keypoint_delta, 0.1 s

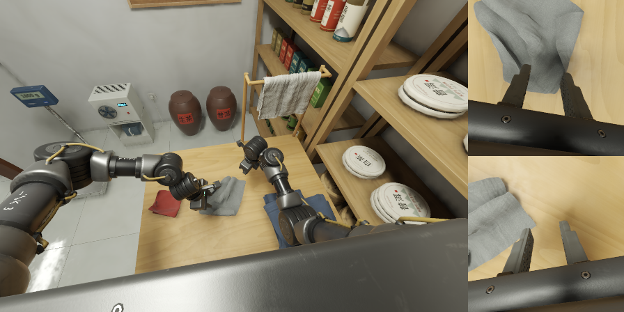R 68 728 442, -7 99 14, 62 -6 78, 36. L -106 704 274, 26 96 15, 1 15 -99, 40. Base. Head -9 54. Camera 1622, 0 81 58, 100 0 0

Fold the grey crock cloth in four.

R484515489512502482498504491 L500500500 B500500500 E499500
